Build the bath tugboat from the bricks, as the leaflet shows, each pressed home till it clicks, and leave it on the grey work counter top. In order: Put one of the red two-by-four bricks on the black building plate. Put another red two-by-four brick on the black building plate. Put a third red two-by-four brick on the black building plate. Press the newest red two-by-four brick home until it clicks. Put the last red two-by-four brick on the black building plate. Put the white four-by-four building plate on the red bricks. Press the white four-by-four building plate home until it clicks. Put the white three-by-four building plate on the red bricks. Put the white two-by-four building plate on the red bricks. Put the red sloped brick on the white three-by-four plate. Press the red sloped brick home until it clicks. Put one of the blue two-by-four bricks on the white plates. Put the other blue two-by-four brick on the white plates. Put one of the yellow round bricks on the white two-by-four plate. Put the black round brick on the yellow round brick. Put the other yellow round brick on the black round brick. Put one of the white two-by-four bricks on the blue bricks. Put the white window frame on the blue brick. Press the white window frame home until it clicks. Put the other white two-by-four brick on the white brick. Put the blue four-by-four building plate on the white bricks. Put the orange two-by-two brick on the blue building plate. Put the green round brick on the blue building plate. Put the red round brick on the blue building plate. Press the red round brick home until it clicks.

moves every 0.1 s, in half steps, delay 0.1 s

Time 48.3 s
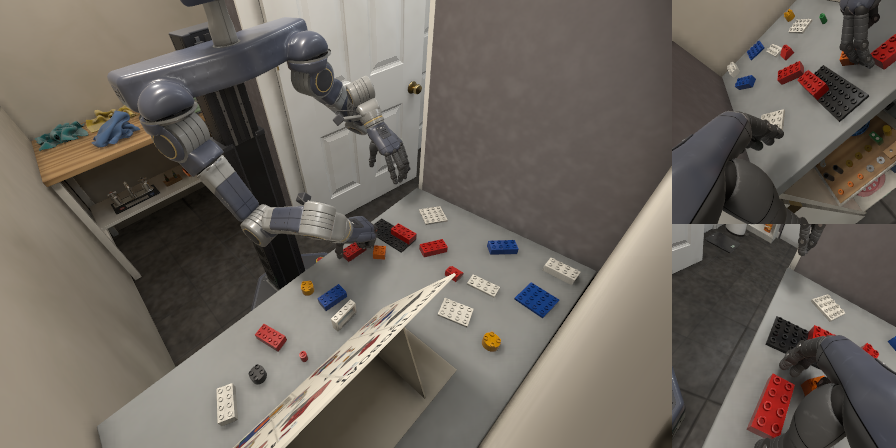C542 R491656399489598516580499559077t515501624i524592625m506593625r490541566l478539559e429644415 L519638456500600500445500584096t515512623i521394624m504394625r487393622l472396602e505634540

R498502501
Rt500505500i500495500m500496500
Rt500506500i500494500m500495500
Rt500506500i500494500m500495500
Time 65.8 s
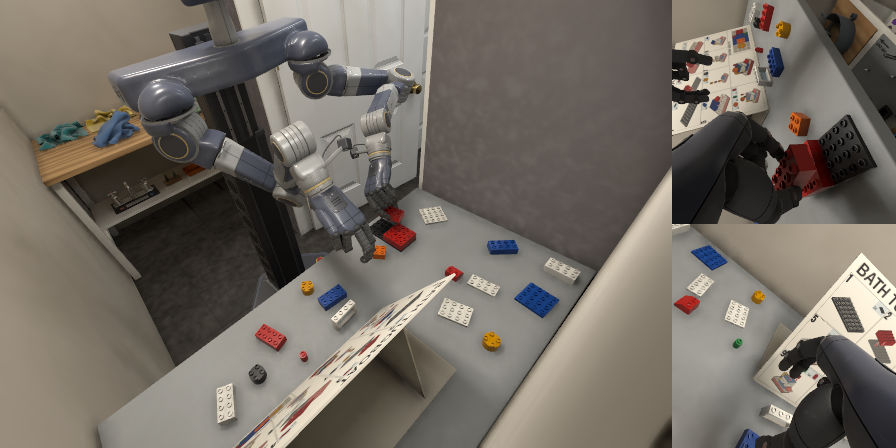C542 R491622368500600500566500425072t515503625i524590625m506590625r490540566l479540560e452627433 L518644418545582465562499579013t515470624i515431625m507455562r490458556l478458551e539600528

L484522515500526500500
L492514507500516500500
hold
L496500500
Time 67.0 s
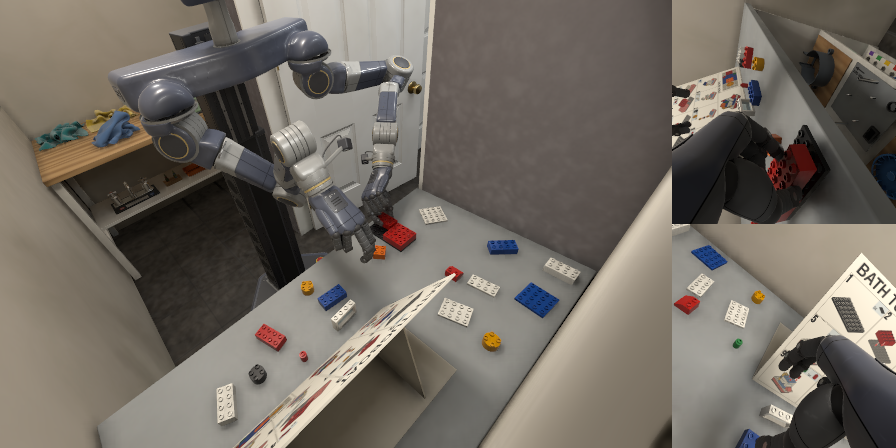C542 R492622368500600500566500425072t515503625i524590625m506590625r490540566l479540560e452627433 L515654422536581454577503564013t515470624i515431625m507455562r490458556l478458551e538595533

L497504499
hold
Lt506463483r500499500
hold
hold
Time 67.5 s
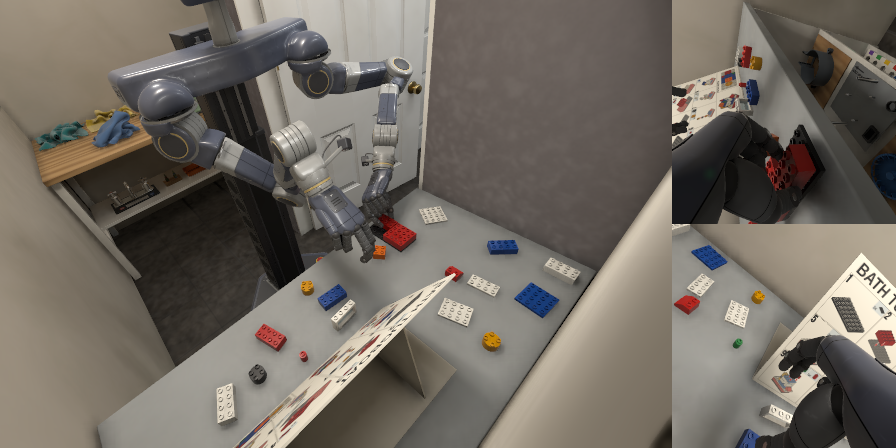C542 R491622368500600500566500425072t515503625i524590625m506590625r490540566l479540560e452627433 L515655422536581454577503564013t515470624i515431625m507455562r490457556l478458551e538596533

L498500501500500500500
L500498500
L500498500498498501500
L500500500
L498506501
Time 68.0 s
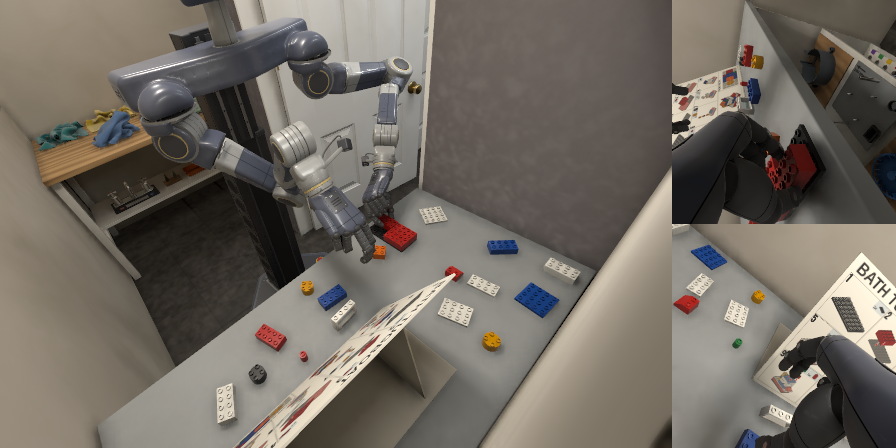C542 R491622368500600500566500425072t515503625i524590625m506590625r490540566l479540560e452627433 L516655421536581453576504565013t515470624i515431625m507455562r490457556l478458551e538596533

L498512501
L498516501
R497500499 L498522501
L499528498
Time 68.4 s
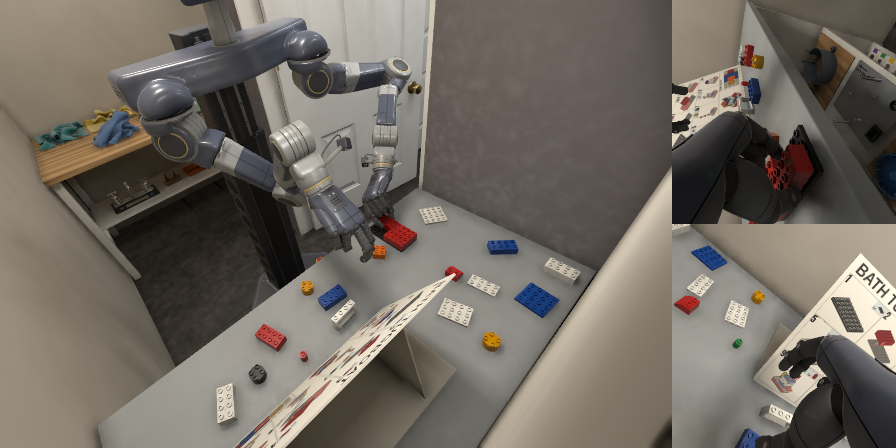C542 R491622369500600500566500425072t515503625i524590625m506590625r490540566l479540560e452627433 L516656422536580452576505565013t513470624i515431625m507455562r490457556l478458551e537597534

L499534498t507462482i508539482
L499538498
L500540500
hold
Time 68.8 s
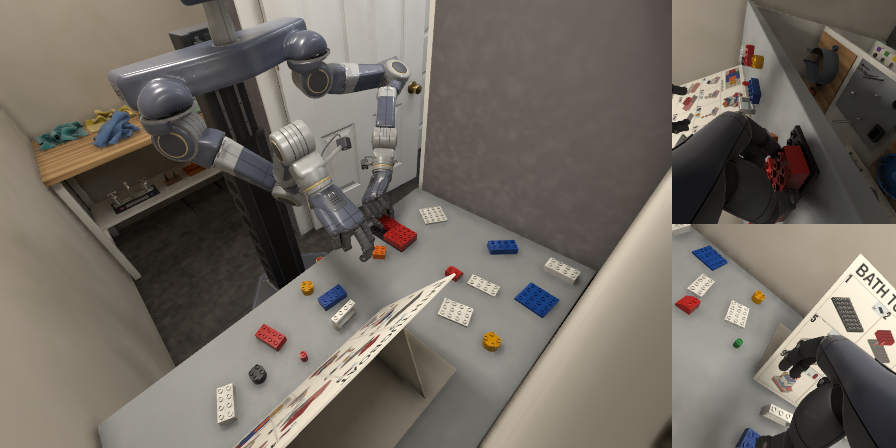C542 R491622369500600500566500425072t515503625i524590625m506590625r490540566l479540560e452627433 L515657422536579451576506565013t511471624i514432625m507455562r490457556l478458551e537598534

L504538499
hold
hold
L504518499
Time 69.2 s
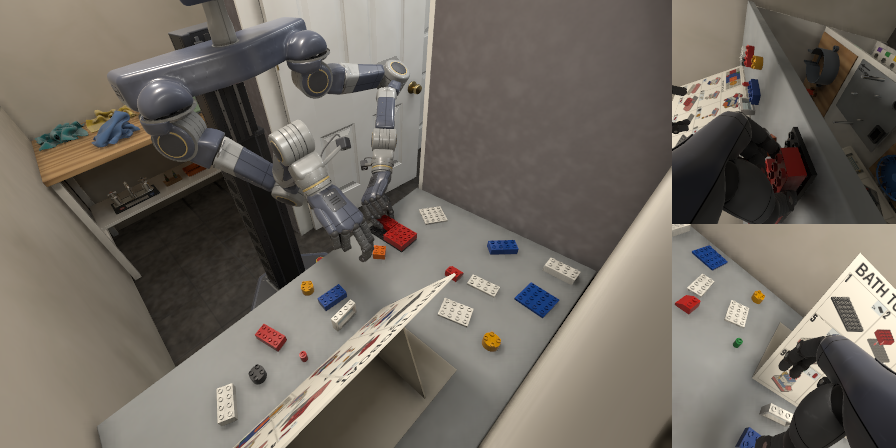C542 R491622369500600500566500425072t515503625i524590625m506590625r490540566l479540560e452627433 L515657422536579450576506565013t508472623i515433624m507455562r490457556l478458551e536599534

L504502499
L504498499506500500500
L503500501504498499500
L500500504502496499500
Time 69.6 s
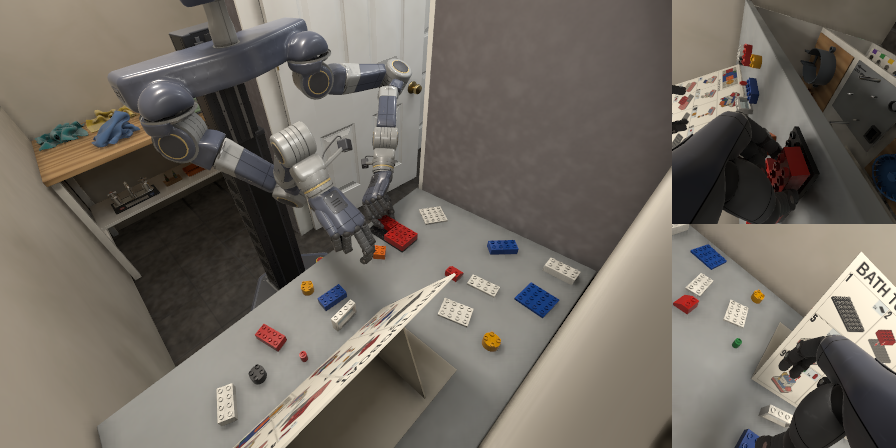C542 R491622368500600500566500425072t515503625i524590625m506590625r490540566l479540560e452627433 L516657421536581453576504565013t510471624i515432625m507455562r490457556l478458551e537597534

L500500504502496499500
L499502503
L496504501t508461482i507538483
hold
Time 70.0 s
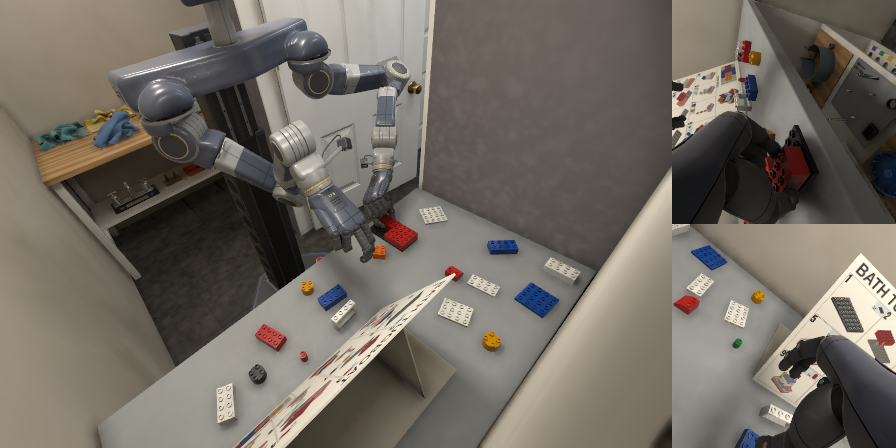C542 R491622368500600500566500425072t515503625i524590625m506590625r490540566l479540560e452627433 L516657422537581454574504567013t510471624i515432625m507455562r490457556l478458551e536599534

hold
L498502501
L496500501
L497498499
L497498499500500500500
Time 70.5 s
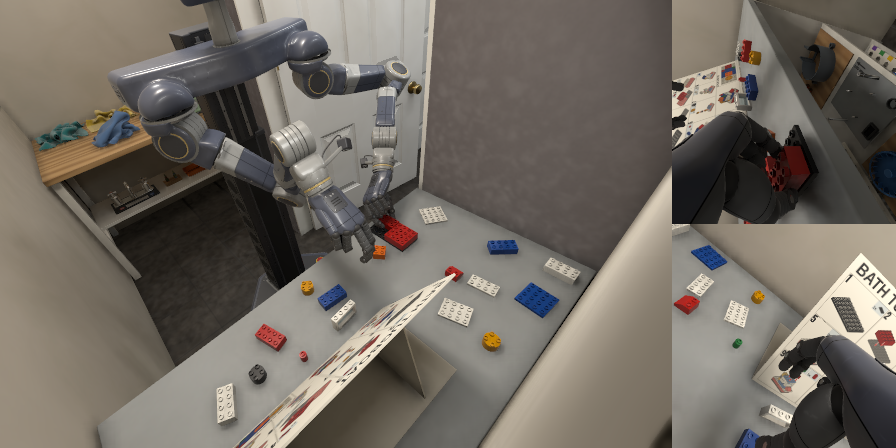C542 R491622368500600500566500425072t515503625i524590625m506590625r490540566l479540560e452627433 L516657422537581455574504567013t510471623i516432625m507455562r490457556l478458551e536599534

L497498497
L497500497
L499506498
L497512499
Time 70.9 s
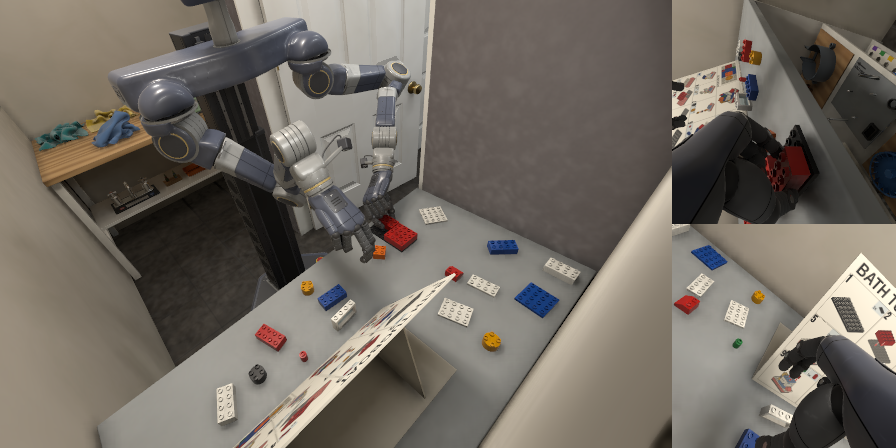C542 R491622368500600500566500425072t515503625i524590625m506590625r490540566l479540560e452627433 L516657422537581455574504567013t510471623i516432625m507455562r490457556l478458551e536599534

L498520501500500500500
L500526500
L499534498
L499540498
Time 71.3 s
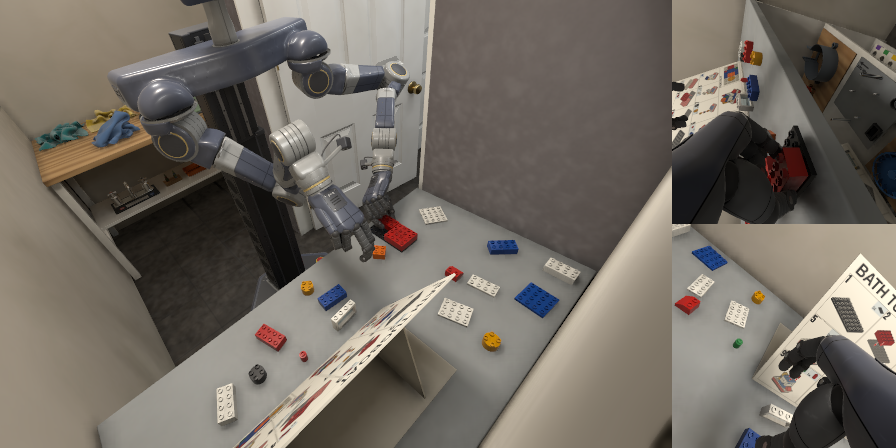C542 R491622369500600500566500425072t515503625i524590625m506590625r490540566l479540560e452627433 L516658422537580452574506567013t508472623i515433625m507455562r490457556l478458551e535600535

L502548499
L502554499
L502554499
hold
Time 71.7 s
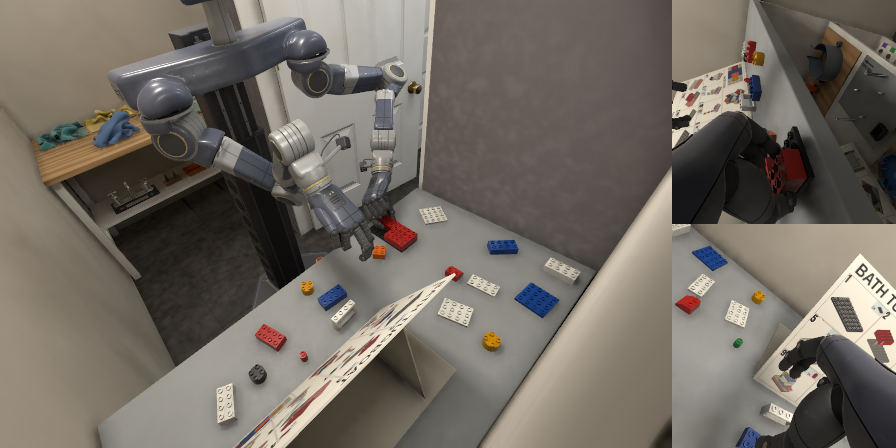C542 R491621369500600500566499425072t515503625i524590625m506590625r490540566l479540560e452627433 L515658422537578450574508567014t508473623i515434624m507455562r490457556l478458551e535602536

hold
L504526500
L504504500t509468489i505527490
L501500497t503490498i502511497
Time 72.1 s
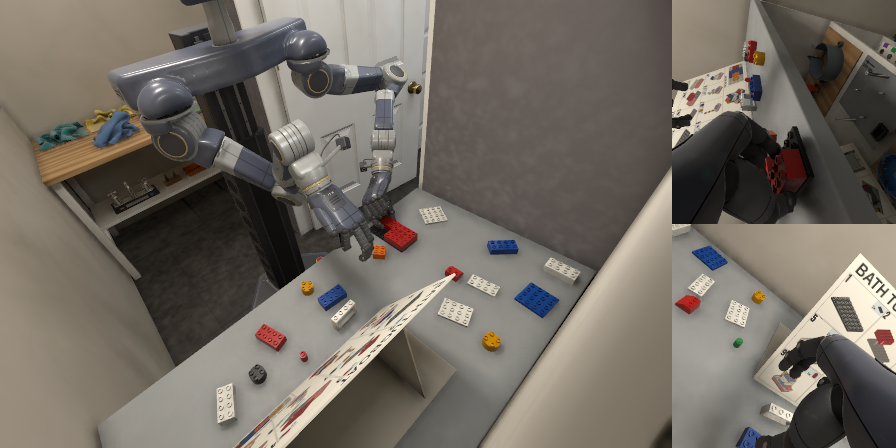C542 R491622369500600500566500425072t515503625i524590625m506590625r490540566l479540560e452627433 L516658422537579451574507567013t508472623i515433624m507455562r490457556l478458551e535601535

Lt498501500i499500500
L499504503t498502500i499498500
Lt499503499i499497500
Lt500504499i500496500
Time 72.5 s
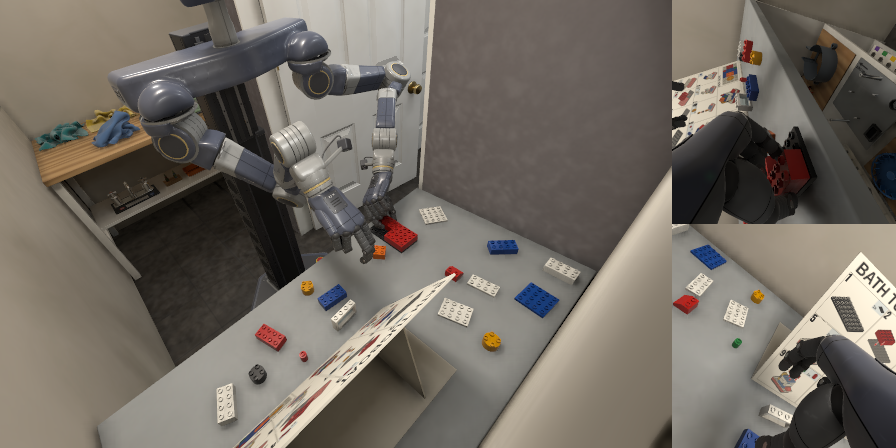C542 R491622368500600500566500425072t515503625i524590625m506590625r490540566l479540560e452627433 L516658421536581454574505567017t508475624i515433624m507455562r490457556l478458551e536600534

Lt503506500i500493501m500501505r500501502l501502503
Lt505504501i500491501m500502507r500502506l501503504
L496500501t505502501i500489502m500501508r500501504l500501503
L496488500t504500501i500489502m500500506l500501502
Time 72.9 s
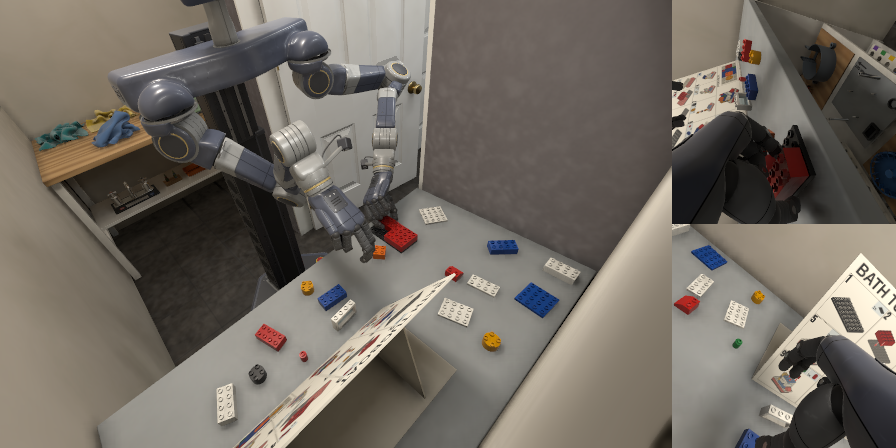C542 R491622368500600500566500425072t515503625i524590625m506590625r490540566l479540560e452627433 L516658422537581454574504567023t511480624i515429624m507456567r490459559l479460553e536599534

L497476499i500491501m500500505r500500502l500500502
L497480499i500499500
Li500506500r500500502
Lt501500500i500508500r500500502l500500502
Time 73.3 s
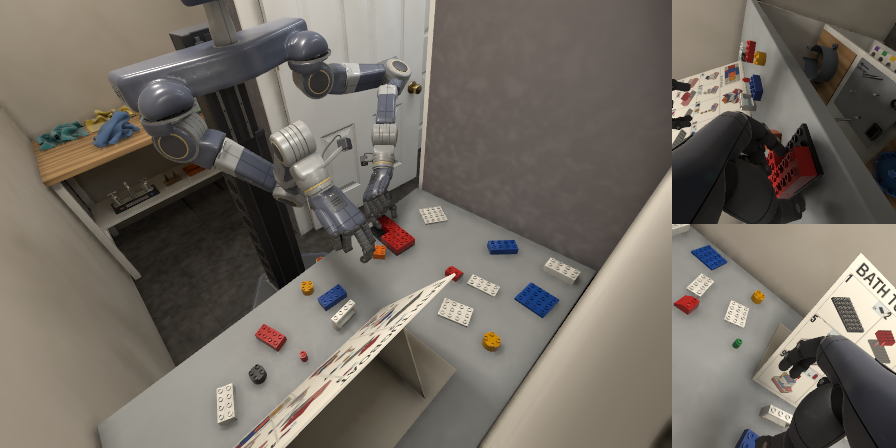C542 R491622368500600500566500425072t515503625i524590625m506590625r490540566l479540560e452627433 L516654422537581454574504567028t514480624i515418626m507457574r490459562l478460556e537597534

Lr500500502
Lr500500502
Lr500500502l501500501
L497500499l501500501
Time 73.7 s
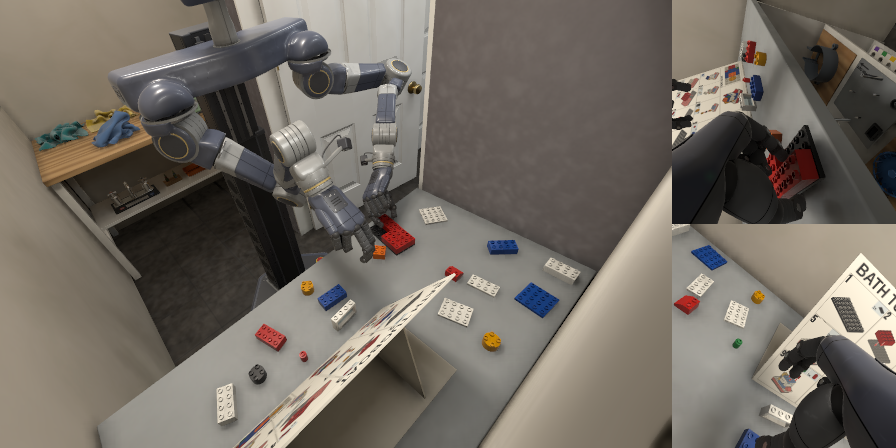C542 R491622368500600500566500425072t515503625i524590625m506590625r490540566l479540560e452627433 L516654422537581454574504567024t515480624i515426626m507457574r490459565l478460558e537597534

Lr500501501
L497500499l500501501
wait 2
L497482499501496502500
L497468499502492506500
L497474499504486511500e505492496
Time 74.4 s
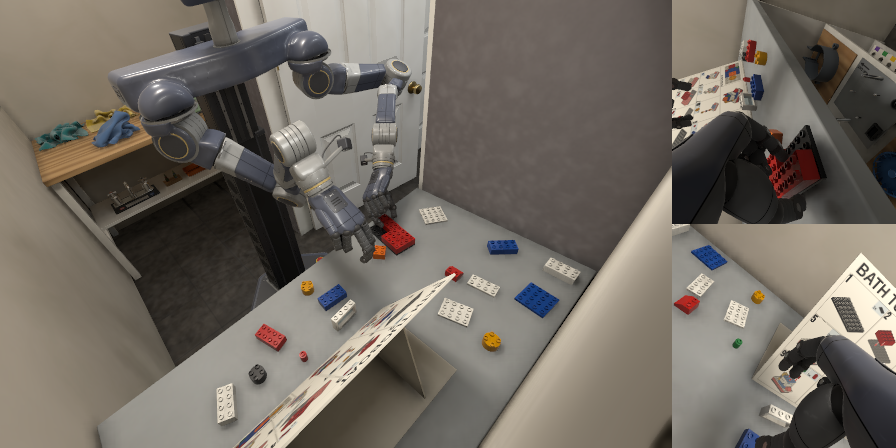C542 R491622368500600500566500425072t515503625i524590625m506590625r490540566l479540560e452627433 L516652421537582455573505568024t515480624i515426626m507457574r490460566l478461560e537597534

L496486500507480519500e502506493
L497492499509476522500
L497492499506476521500
L498492501506476521500
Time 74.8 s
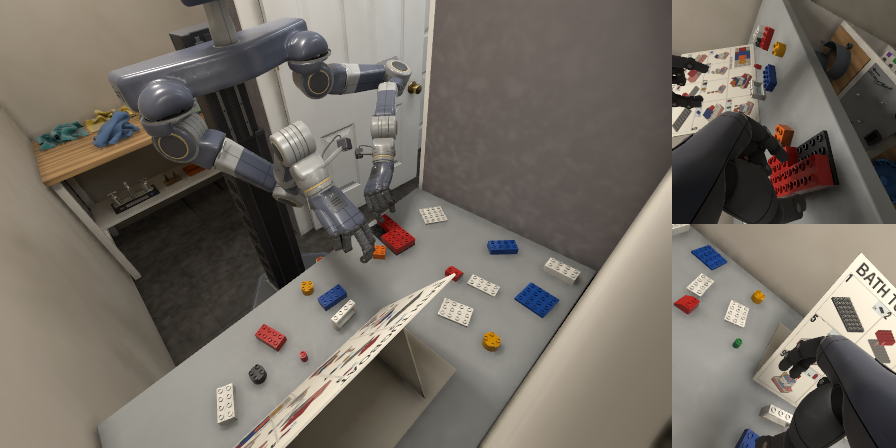C542 R491622368500600500566500425072t515503625i524590625m506590625r490540566l479540560e452627433 L516649422531588464562510578024t515480624i515426626m507457574r490460566l478461560e537598533

L496494501506476521500
L498494501504476522500
L498494501502478523500
L499496503501476523500
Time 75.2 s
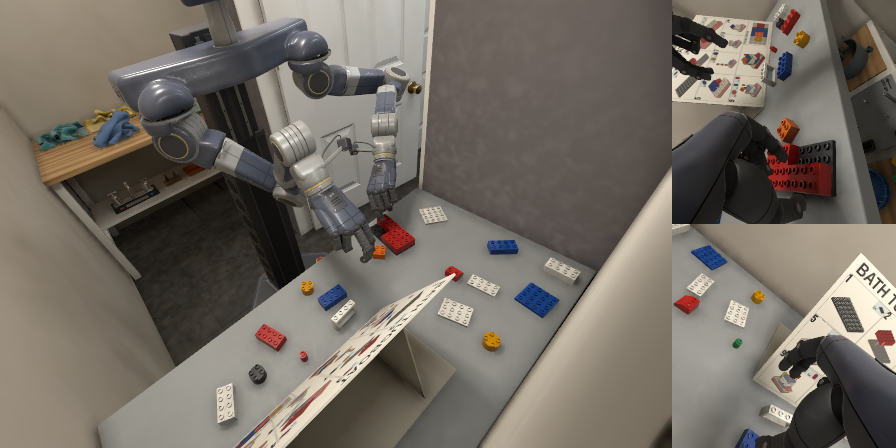C542 R491622368500600500566500425072t515503625i524590625m506590625r490540566l479540560e452627433 L516648422522594473544515588024t515480624i515426626m507457574r490460566l478461560e535603533

L499496503501476523500
L498496501498476522500
L498498501497476520500
L499498503495476521500
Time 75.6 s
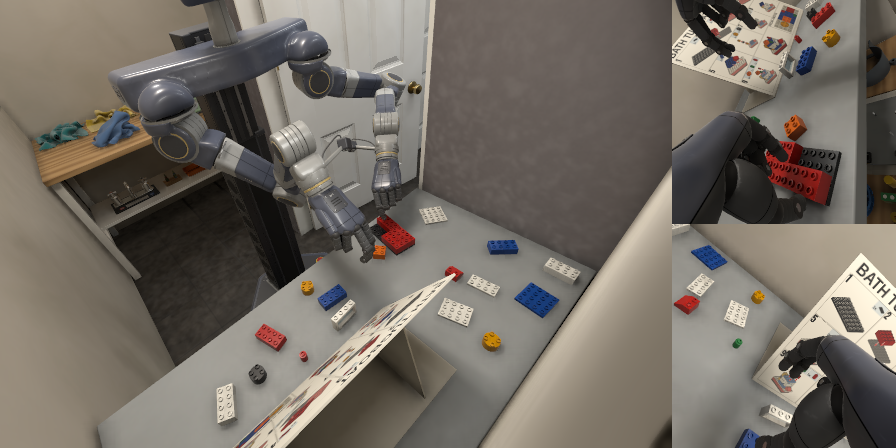C542 R491622368500600500566500425072t515503625i524590625m506590625r490540566l479540560e452627433 L515648423509597476524521595024t515480624i515426626m507457574r490460566l478461560e532608535

L499498503495478521500
L496498501496488512500
L496498501500496504500
hold
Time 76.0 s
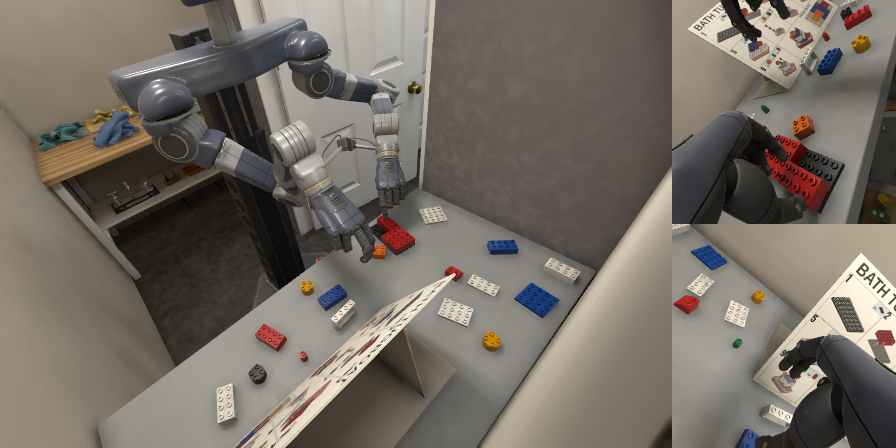C542 R491622368500600500566500425072t515503625i524590625m506590625r490540566l479540560e452627433 L515647423499596474507526596024t515480624i515426626m507457574r490460566l478461560e527613538

L497500499
hold
Lt515494500i500489500m499500505r500500501
Lt541473492i502466495m498489532r500500517l501501504
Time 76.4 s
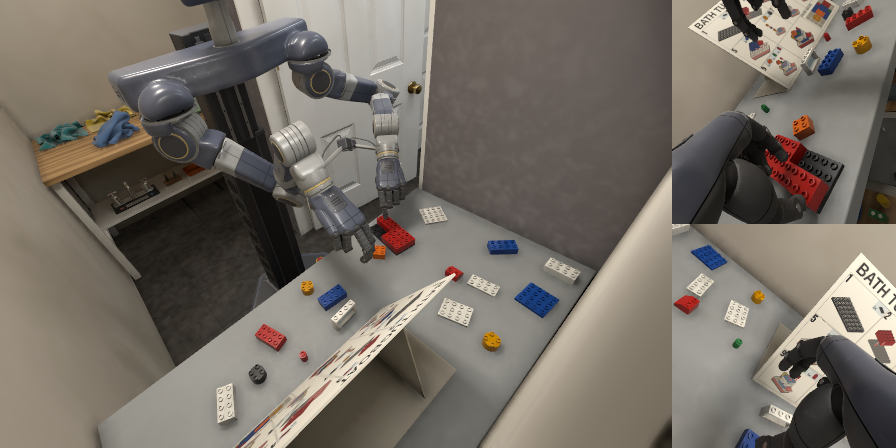C542 R491622368500600500566500425072t515503625i524590625m506590625r490540566l479540560e452627433 L515648423498597474506526596024t515480624i515426626m507457574r490460566l478461560e527613538

Lt551452477i508444482m496446551r496473548l497492529
Lt535438461i508450477m498402527r493421546l487456544
Lt503441456i509466477m500404493r493403514l479423523
Lt487462471r496425483l485427495
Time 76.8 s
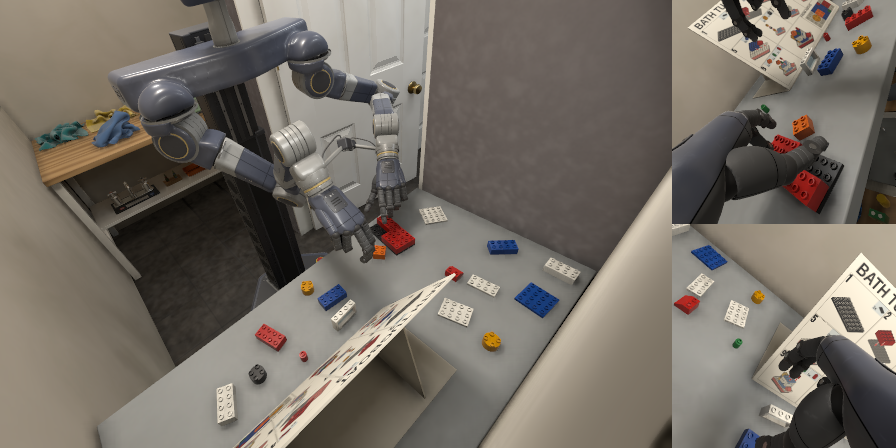C542 R491622368500600500566500425072t515503625i524590625m506590625r490540566l479540560e452627433 L515648423498597474506526596033t571436604i521372611m503404627r486432616l475452592e527613538

Lt490484488i503496496m501488491r500476488l494464486
Lt496499501i497511510m500508506r501496497l499489491
Lt497514510i491539526m499543520r501521513l500504504
Lt488528513i491571527m500587502r504571509l506537514
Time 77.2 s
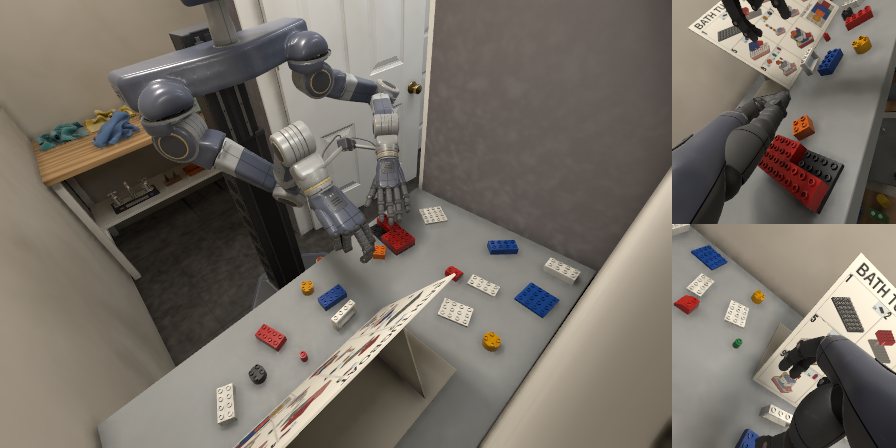C542 R491622368500600500566500425072t515503625i524590625m506590625r490540566l479540560e452627433 L515648423498597474506526596027t560399576i525361602m504354609r483363605l459383590e527613538

Lt476540507i496579513m502590465r506592474l515572498
Lt469542495i499551501m503557454r506567452l516568468
Lr502525454l505539460
Lt486514496i500505499r501503479l505509473
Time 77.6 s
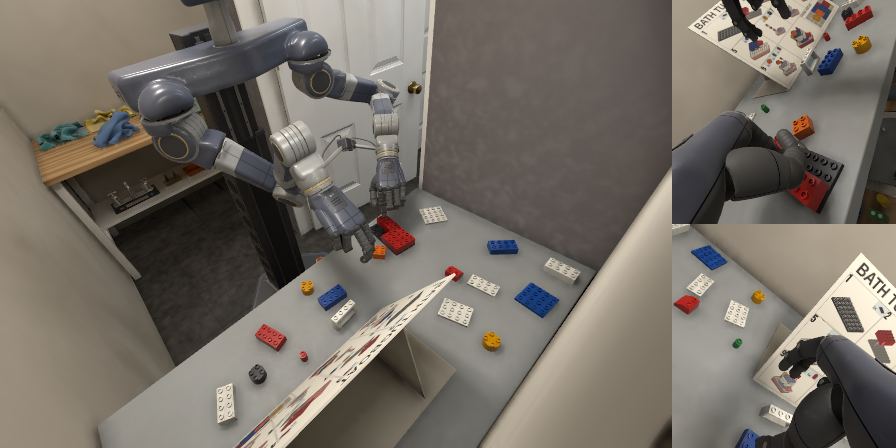C542 R491622368500600500566500425072t515503625i524590625m506590625r490540566l479540560e452627433 L515648423498597474506526596000t536439587i517444627m506454588r489456587l472453589e527613538

Lt494506498i500503499m500501494r500501494l504501493
L499500498t497503498i501504499m500500495r500500498l501500495
L506504487t498503498
L513508478499500498500i500503499e516496476
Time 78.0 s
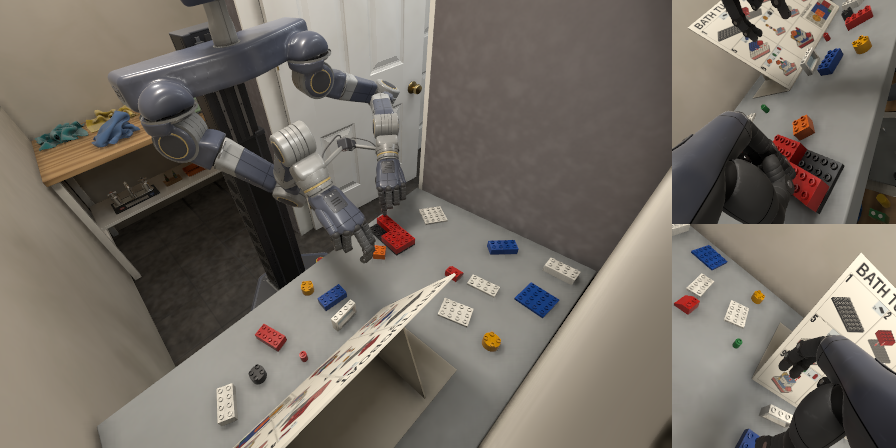C542 R491622368500600500566500425072t515503625i524590625m506590625r490540566l479540560e452627433 L515648422498597474506526596000t522455581i517451625m506457575r490459566l478462561e528614537

L509510484i500501500e511498485
L502512495
L496512500
L496514501
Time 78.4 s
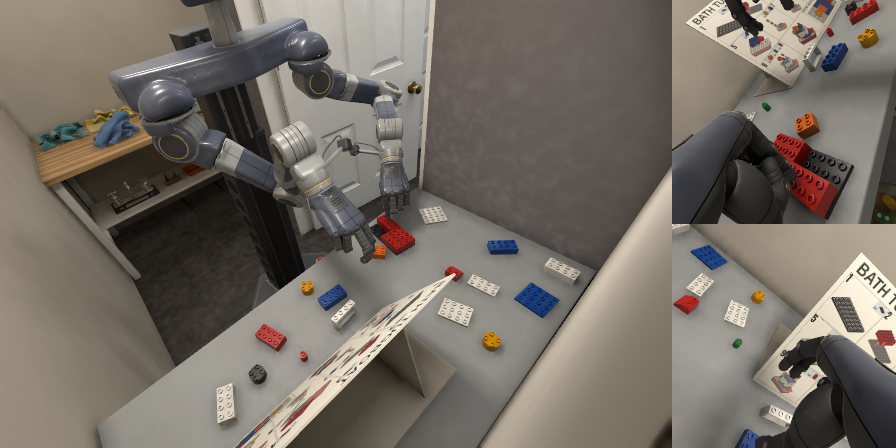C542 R491622368500600500566500425072t515503625i524590625m506590625r490540566l479540560e452627433 L517650419499597474506526596000t521456580i517452625m506457575r490459566l477462559e529614535

L498510501
L500506500
L498508501
L498514501
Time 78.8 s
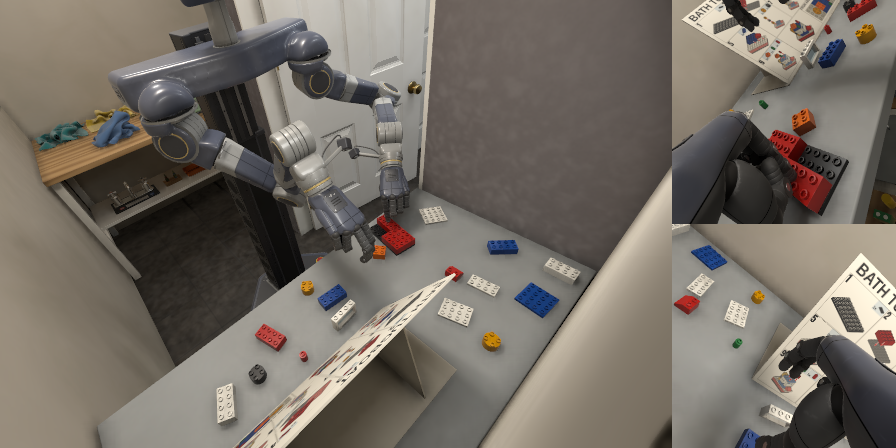C542 R491622368500600500566500425072t515503625i524590625m506590625r490540566l479540560e452627433 L517652419499596474506526596000t521456580i517452625m506457575r490459566l477462559e528615535

L498522501
L498530501
L498536501
L499544503
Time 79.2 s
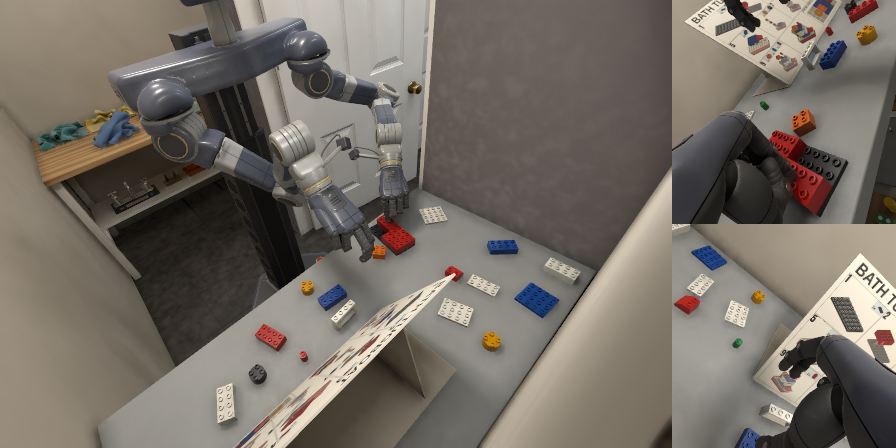C542 R491622369500600500566500425072t515503625i524590625m506590625r490540566l479540560e452627433 L517653419499596471506529596000t521456580i517453624m506457575r490459566l477462559e527616536

Li499498501
L498540501i499497501
L498526501i499497501
L498508501
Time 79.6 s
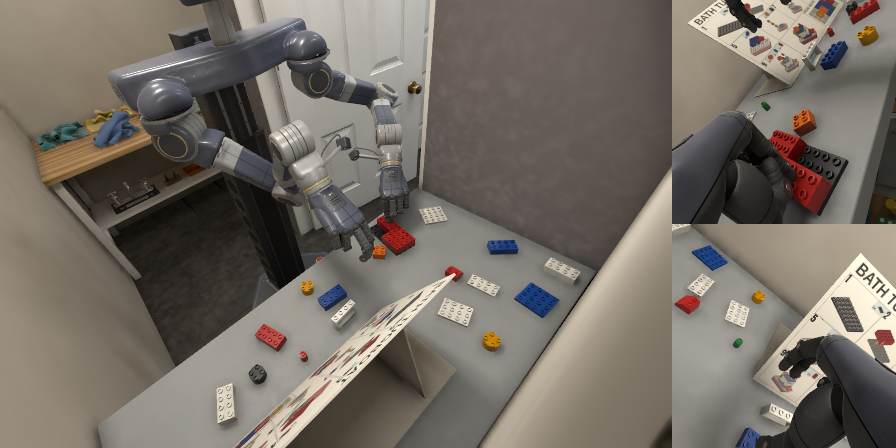C542 R491622369500600500566500425072t515503625i524590625m506590625r490540566l479540560e452627433 L517653419499595470506530595000t521456580i517454624m506457575r490459566l477462559e527616536

L497492499
L497478499
L496478500
Li500501500
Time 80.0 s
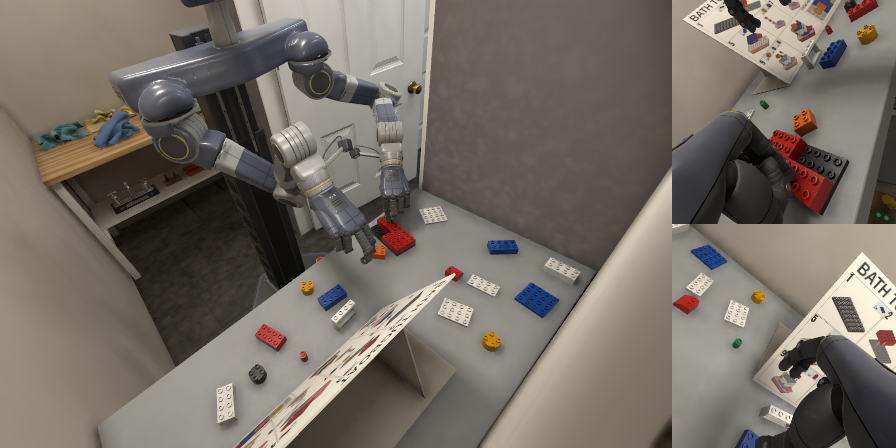C542 R492622368500600500566500425072t515503625i524590625m506590625r490540566l479540560e452627433 L518650419499596474506526596000t521456580i517451625m506457575r490459566l477462559e529614535

hold
hold
hold
Rt500499500i499502501m500494499
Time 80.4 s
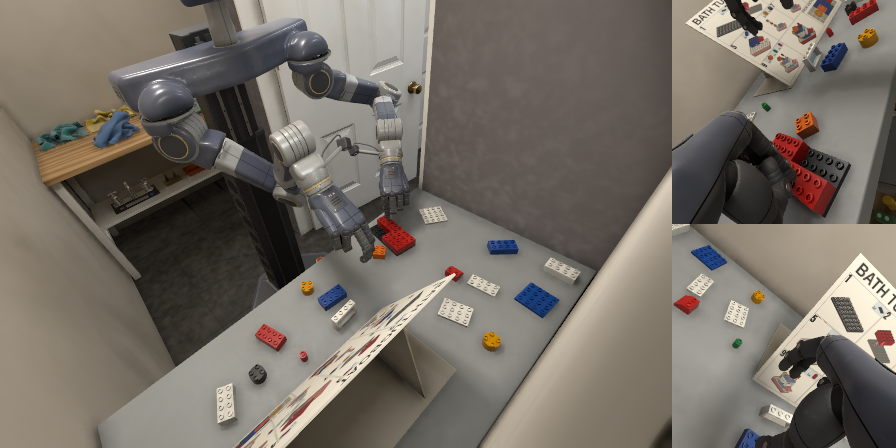C542 R491622368500600500566500425072t515503625i524590625m506590625r490540566l479540560e452627433 L517650419499597474506526596000t521456580i517452625m506457575r490459566l477462559e529614535

Rt500494500i496507501m499475491
Rt500488499i493512499m499461473
Rt500487499i493512498m500464457
Rt500491499m501479465
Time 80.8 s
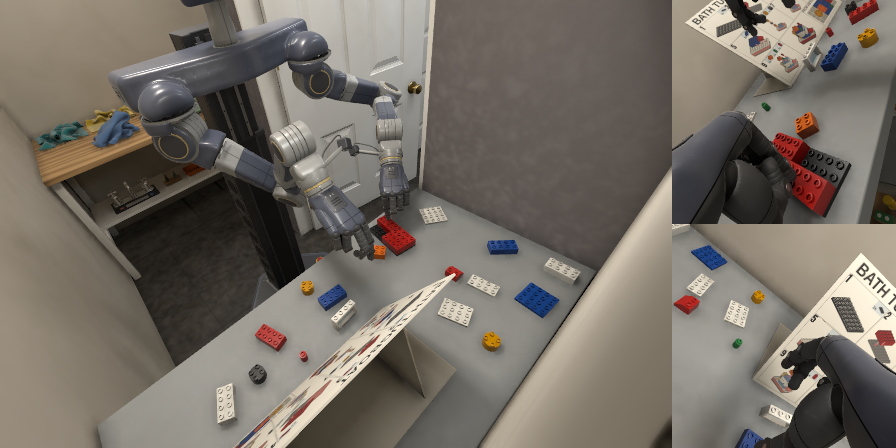C542 R491622368500600500566500425069t515495624i518600625m504556606r490540566l479540560e452627433 L517650419499597474506526596000t521456580i517452625m506457575r490459566l477462559e529614535

Rt500496499m501493482
Rm500498493
Rm500500495
hold
